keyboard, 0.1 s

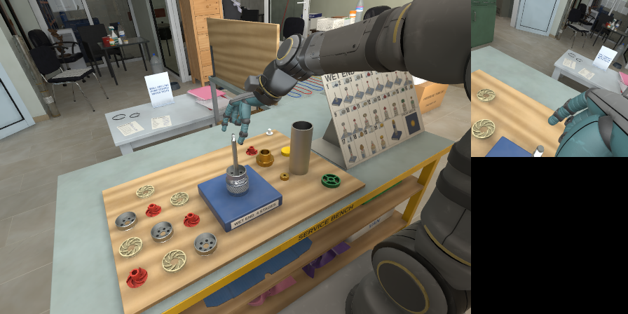R -27 275 511, -36 91 -22, -51 0 86, 43, tips 13 1 105, 12 78 105, 5 36 62. Base. Camera 1273, -4 56 83, 100 7 0

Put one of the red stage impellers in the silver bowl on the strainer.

> a18 f1 s3 e3
